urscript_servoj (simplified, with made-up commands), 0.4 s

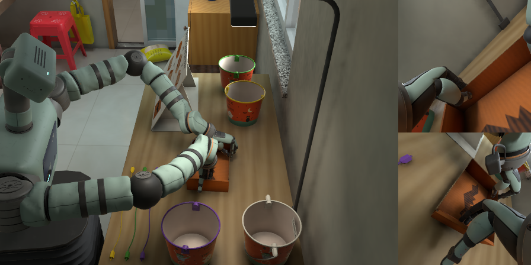R joints 99 18 -89 56 119 -64 6, 574 71 33, -10 -24 -96, 38 88 -27, 68, tips 12 -25 96, 17 54 105, 3 57 103. L joints 98 55 -109 87 39 -41 109, 680 200 38, 28 -2 -96, -96 7 -28, 0, tips 12 -34 103, 18 -41 105, 5 -43 104. Torso joints 188. Base. Camera 466 -904 1041, 7 78 -63, 100 -9 0
right: servoj([1.7347, 0.3171, -1.5542, 0.9809, 2.0721, -1.1113, 0.1096])
right: rq_move(40)
right: set_thumb([0.012, -0.025, 0.096])
right: set_index([0.017, 0.054, 0.105])
right: set_middle([0.003, 0.057, 0.103])
left: servoj([1.7058, 0.9549, -1.8984, 1.5153, 0.6784, -0.7186, 1.9007])
left: rq_move(255)
left: set_thumb([0.012, -0.034, 0.103])
left: set_index([0.018, -0.041, 0.105])
left: set_middle([0.005, -0.043, 0.104])
set_torso([0.188])
set_base([0.000, 0.000, 0.0000])

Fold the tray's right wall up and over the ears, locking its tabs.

right: servoj([1.7126, 0.2758, -1.4997, 0.8791, 2.1370, -1.2147, -0.0720])
right: rq_move(49)
right: set_thumb([0.011, -0.026, 0.096])
right: set_index([0.017, 0.053, 0.106])
right: set_middle([0.004, 0.052, 0.107])
left: servoj([1.6882, 0.9452, -1.8946, 1.4999, 0.6582, -0.7128, 1.9083])
left: set_thumb([0.017, -0.062, 0.087])
left: set_index([0.015, -0.019, 0.093])
left: set_middle([0.004, -0.032, 0.098])
set_base([0.000, 0.000, -0.0003])
